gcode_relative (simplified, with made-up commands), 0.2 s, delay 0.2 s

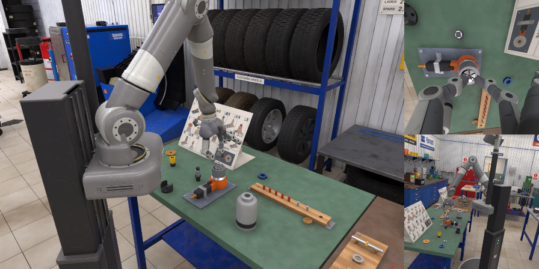R 377 324 159, 14 3 -99, 78 62 13, 12, tips 0 -19 176, 30 125 157, 0 16 178, -30 125 157. Base. Camera 229 -784 752, 8 91 -40, 100 -9 -2

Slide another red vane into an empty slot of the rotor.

G91 G1 X34.9 Y-15.3 Z-2.1 A0.5 B0.4 C0.0 S14.6
